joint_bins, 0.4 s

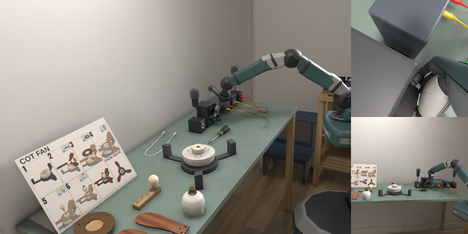R joints 1 45 72 50 121, 741 4 33, 50 51 -71, -27 -68 -68, 0, tips 9 37 104, 19 53 108, 7 45 63. Torso joints 484. Base. Camera 464 1680 746, 27 -89 -37, -96 -25 -10

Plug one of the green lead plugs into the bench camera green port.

128 132 120 132 128 0 128 128 128 128 128 128 128 128 128 128 128 128 128
